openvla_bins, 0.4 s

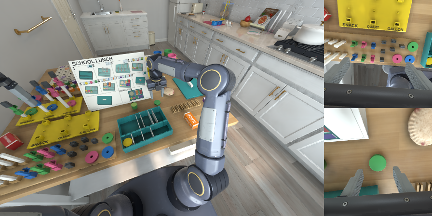R -32 -79 699, 0 66 75, 94 -25 22, 58. L -467 -2 327, 0 66 75, 95 -24 21, 110. Base. Head -19 49. Camera 543, 0 -66 -75

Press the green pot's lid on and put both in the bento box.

128 148 150 128 129 129 134 128 128 128 128 128 128 255 128 128 128 128 128
